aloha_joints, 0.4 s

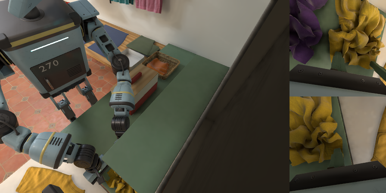R joints 92 15 -109 54 -100 47 -140, 650 -149 16, 34 5 -94, 14 -99 -1, 0. L joints 86 0 -100 44 -109 49 -116, 638 4 17, 37 -15 -92, 15 -97 21, 0. Torso joints 486. Base. Camera 872 -122 817, -44 45 -78, 70 71 1
[1.508, 0.002, -1.747, 0.768, -1.895, 0.858, -2.028, 0.00, 1.604, 0.270, -1.911, 0.936, -1.754, 0.829, -2.449, 0.00, 0.486, 0.000, 0.000, 0.000]

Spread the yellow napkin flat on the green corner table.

[1.509, 0.013, -1.753, 0.793, -1.905, 0.858, -2.009, 0.00, 1.606, 0.279, -1.916, 0.958, -1.764, 0.827, -2.431, 0.00, 0.486, 0.000, 0.000, 0.000]
